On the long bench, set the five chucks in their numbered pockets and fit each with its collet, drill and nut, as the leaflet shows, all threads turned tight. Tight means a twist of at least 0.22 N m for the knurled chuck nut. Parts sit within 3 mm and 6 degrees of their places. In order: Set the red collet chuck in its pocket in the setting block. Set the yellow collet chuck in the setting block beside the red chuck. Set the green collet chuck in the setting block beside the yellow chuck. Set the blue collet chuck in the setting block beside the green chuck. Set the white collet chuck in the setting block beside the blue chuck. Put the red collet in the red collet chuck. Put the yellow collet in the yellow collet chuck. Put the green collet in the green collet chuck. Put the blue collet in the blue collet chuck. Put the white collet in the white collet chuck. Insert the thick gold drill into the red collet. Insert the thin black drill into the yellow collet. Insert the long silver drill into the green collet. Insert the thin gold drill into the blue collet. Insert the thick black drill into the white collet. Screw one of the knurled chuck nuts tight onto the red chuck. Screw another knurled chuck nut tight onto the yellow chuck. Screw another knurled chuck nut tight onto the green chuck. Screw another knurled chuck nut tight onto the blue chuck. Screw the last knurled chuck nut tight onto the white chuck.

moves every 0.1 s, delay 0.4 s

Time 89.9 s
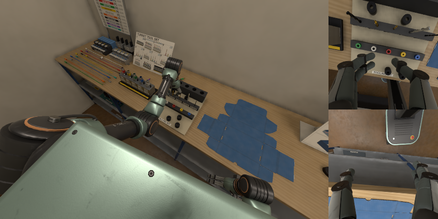C557 R575673245500600501409500542126t500425646i512574647m488574647e550618169 L513643375502600508590501456037t500527646i512474646m488473647e477611304 E524557

L502518497
L501517498499500500500
L499514498
L499508500
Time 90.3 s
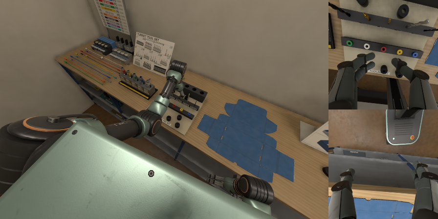C557 R575673245500600501409500542126t500425646i512574647m488574647e550618169 L517648372500600502589501455037t500527646i512474646m488473647e480609303 E524557

hold
hold
L499499499
hold
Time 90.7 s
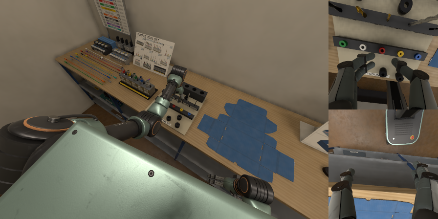C557 R575673245500600501409500542126t500425646i512574647m488574647e550618169 L518655372500600500589500455037t500527646i512474646m488473647e480610303 E524557

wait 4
L499499500
hold
hold
hold
Lt500503501i500497501m500498501
Lt500514504i500486504m500486503
Lt500530504i500472504m500474503
